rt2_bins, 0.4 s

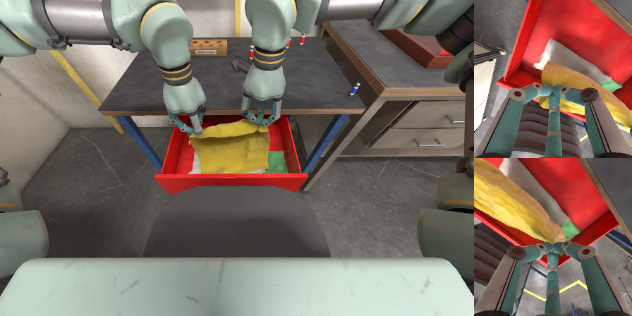R 446 -68 872, 0 0 -100, 26 -96 0, 3, tips 0 -10 145, 7 3 143, -9 5 144. L 431 113 850, -1 0 -100, 87 -50 -1, 0, tips 0 8 144, 8 -6 144, -6 -1 142. Base. Head 0 55. Camera 106 -8 1185, 56 0 -83, 0 -100 -1

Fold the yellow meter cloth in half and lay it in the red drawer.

0 130 128 126 128 128 128 255 128 128 128 128 128 128 128 128 128 130 128 126 128 128 128 255 128 128 128 128 128 128 128 128 128 128 128 128 128 128
